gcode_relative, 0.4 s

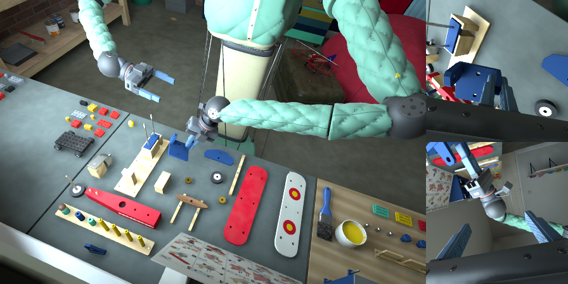R 501 -159 296, 0 99 -17, -100 0 0, 98. L 557 -33 113, 20 -39 -90, -29 85 -44, 10. Base. Camera 1080 187 854, -60 -15 -78, -35 93 9

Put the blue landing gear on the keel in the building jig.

T2 G91 G1 X-19.1 Y-9.1 Z25.7 A-15.3 B-2.2 C-5.5 S0.0
